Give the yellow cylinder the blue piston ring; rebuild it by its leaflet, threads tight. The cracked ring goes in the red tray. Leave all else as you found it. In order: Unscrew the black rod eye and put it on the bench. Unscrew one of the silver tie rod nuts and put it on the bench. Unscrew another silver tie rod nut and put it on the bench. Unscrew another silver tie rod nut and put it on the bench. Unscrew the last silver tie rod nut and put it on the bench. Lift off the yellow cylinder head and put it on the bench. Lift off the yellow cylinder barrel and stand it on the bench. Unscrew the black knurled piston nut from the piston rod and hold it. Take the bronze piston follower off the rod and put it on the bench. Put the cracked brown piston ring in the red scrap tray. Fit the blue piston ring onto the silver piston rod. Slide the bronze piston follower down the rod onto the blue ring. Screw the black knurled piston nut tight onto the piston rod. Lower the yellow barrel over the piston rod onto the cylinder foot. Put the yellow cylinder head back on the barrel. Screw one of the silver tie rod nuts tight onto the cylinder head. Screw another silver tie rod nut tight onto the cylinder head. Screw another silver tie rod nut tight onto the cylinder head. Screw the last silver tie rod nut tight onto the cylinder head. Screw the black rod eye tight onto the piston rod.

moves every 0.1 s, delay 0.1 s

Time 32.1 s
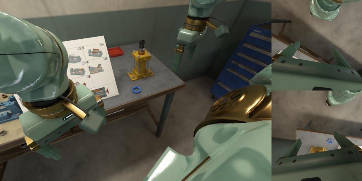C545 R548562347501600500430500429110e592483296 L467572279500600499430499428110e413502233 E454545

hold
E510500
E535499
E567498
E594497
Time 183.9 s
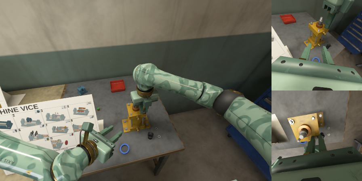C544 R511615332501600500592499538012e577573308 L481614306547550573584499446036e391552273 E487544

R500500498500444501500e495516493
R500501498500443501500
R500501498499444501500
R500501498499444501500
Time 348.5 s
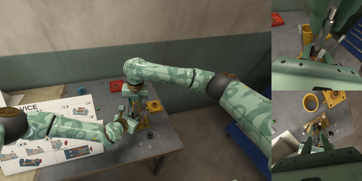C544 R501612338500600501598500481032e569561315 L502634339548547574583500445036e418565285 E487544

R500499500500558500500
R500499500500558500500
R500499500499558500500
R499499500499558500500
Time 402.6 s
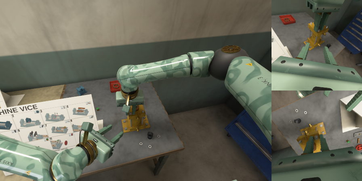C544 R495614329499600500403498474021e564543318 L480614306548549573584500445048e390554272 E487544

R500500499500445500500
R500500499500443500500
R500500499500442500500
R501500499500442500500
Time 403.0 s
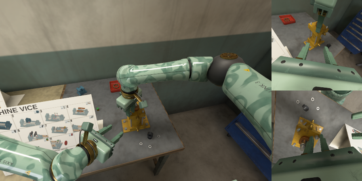C544 R495615329499600499445499416021e565547318 L480614306548549573584500445048e390554272 E487544

R501500500500443500500
R500500500500443500500
R500500499500442501500
R500500499500442501500
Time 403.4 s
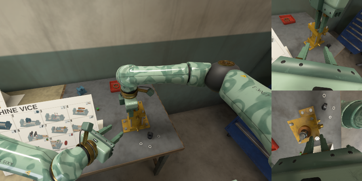C544 R495615329500600499530499405021e565552317 L480614306548549573584500445048e389554272 E487544

R500500499501443500500e500515497
R500500499501443500500
R500500500500444500500
R500500500500443500500
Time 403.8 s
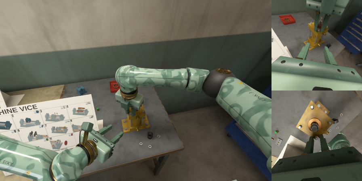C544 R495615329501600500593499464021e565558316 L480614306548549573584500445048e390554272 E487544

R500500499500443501500
R500500499500443501500
R501500500500443500500
R500500500500442500500e498514495
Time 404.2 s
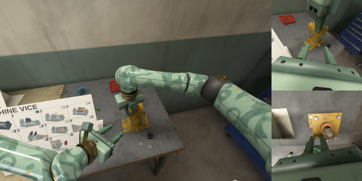C544 R495615329501600501581499559021e565565314 L480614306548549573584500445048e389554272 E487544

R500500499500443501500
R500500499500443501500
R500500500500445500500
R500500500500457500500
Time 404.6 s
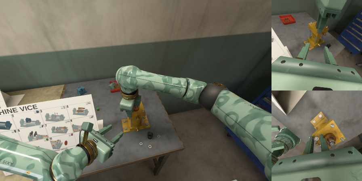C544 R495615329500600501505499600021e564570312 L480614306548549573584500445048e389554272 E487544

R500500499500469500500
R500499499500474500500
R500499499500476500500e495515493
R500500499500480500486e490529485
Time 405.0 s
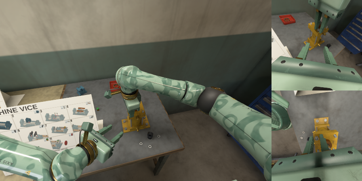C544 R495615329500600501462499592021e564572311 L480614306548549573584500445048e390554272 E487544

hold
R500501499500498500500
hold
R500501499500512500500
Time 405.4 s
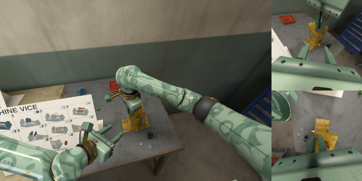C544 R495615329499600501445499584012e561580307 L480614306548549573584500445048e390554272 E487544

R500501499500535500500e502495503
R500500499500551499500
R500500500500557499504
R500500500500557500500e504489506
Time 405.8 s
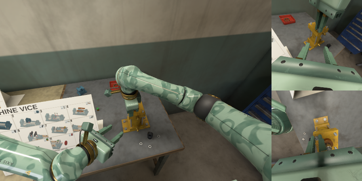C544 R495615329500600501498499600012e562575310 L480614306548549573584500445048e390554272 E487544

R500500500500557499500
R501500500500556499500
R500500500500556499500
R500500500500556499500e501490504
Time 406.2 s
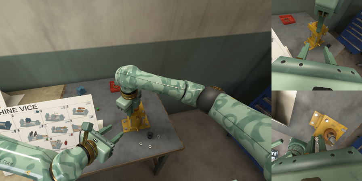C544 R495615329500600500569499573012e563571312 L480614306548549573584500445048e390554272 E487544

R500500500501556499500
R500500500501557499500
R500500500500556499500
R500500500500556500500
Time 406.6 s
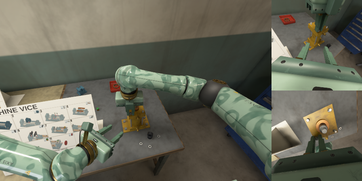C544 R495615329501600500600499494012e564566314 L480614306548549573584500445048e389554272 E487544

R500500500500556499500e501491502
R500500500500556499500
R500500500500556499500
R500500500500556500500
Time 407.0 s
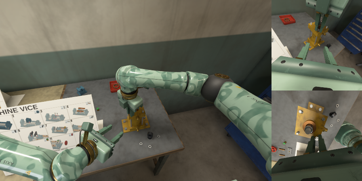C544 R495615329500600499560499420012e565561315 L480614306548549573584500445048e390554272 E487544

R499500500500556500500
R499499500500556499500
R499499500500557499500
R499499501500557500500
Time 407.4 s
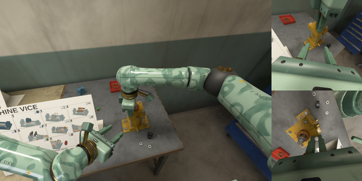C544 R495615329499600499478499403012e565556317 L480614306548549573584500445048e389554272 E487544

R499499501501556500500e500491502
R499499501501556500500
R499499501500556500500
R499499501500545500500
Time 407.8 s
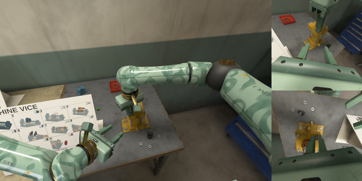C544 R495615329499600500407499464012e565549318 L480614306548549573584500445048e389554272 E487544

R499499501501523500500
R499499501501506500500
hold
hold
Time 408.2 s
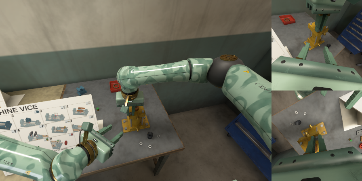C544 R495615329499600500400499495012e565548318 L480614306548549573584500445048e389554272 E487544

R499499501500500501510
R499499501500500501509
R500500500500499500500
hold
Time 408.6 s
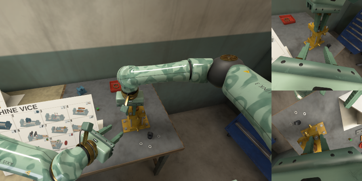C544 R495615329498600500400498496022e565548318 L480614306548549573584500445048e390554272 E487544

R500499499500489500500
R500499500500466500500
R500500500500449500500
R500500499500444500500
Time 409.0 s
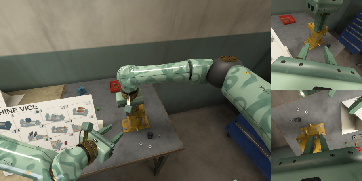C544 R495615329499600499404499471021e565549318 L480614306548549573584500445048e390554272 E487544

R501500499500443500500
R501500499500443501500
R500500500500444501500e500515497
R500500500501444500500
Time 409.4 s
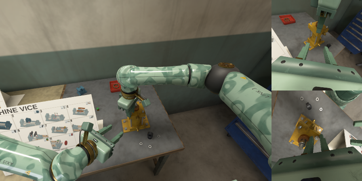C544 R495615329499600499460498408021e566554317 L480614306548549573584500445048e390554272 E487544

R500500499501445500500
R500499499500443500500
R500500499500443500500
R500500499500443500500
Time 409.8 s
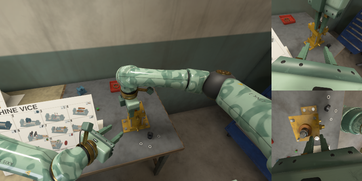C544 R495615329500600499544499410021e565560316 L480614306548549573584500445048e390554272 E487544

R500500499500443500500e499514496
R500500500500444501500
R501500500500445501500
R501500500500444500500
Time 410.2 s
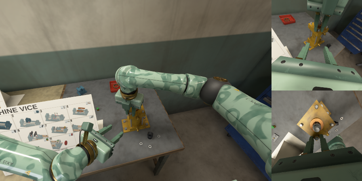C544 R495615329501600500599499487021e564566314 L480614306548549573584500445048e390554272 E487544

R500500499500443500500
R500500499500444501500e498514494
R500499500500444501500
R500500500500444501500
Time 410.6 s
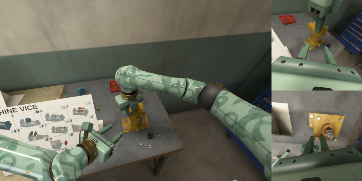C544 R495615329501600500580499559021e564570312 L480614306548549573584500445048e390554272 E487544

R500500499500444501500
R500500499500443501500e496515493
R500500499500443500500
R500500499500443500500
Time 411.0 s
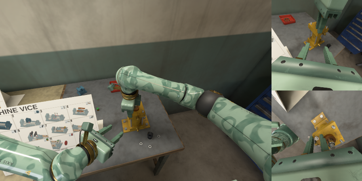C544 R495615329500600501507499600021e563576309 L480614306548549573584500445048e390554272 E487544

R500500500500455501486
R500500500500477501500e497508495
hold
hold
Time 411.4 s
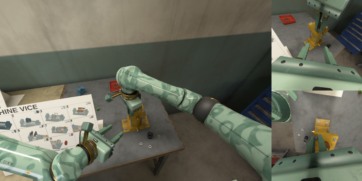C544 R495615329499600501446499584012e561580307 L480614306548549573584500445048e390554272 E487544

R500499499500512500500
R500499499500534499500
R500499499500550499500
R500499499500556499500e504489506
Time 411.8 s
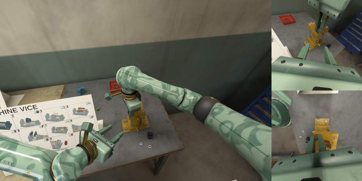C544 R495615329499600501467499594012e561579308 L480614306548549573584500445048e389554272 E487544

R500499500500556499500
R500499500501557499500
R500499500501556499500
R500499500500557499500
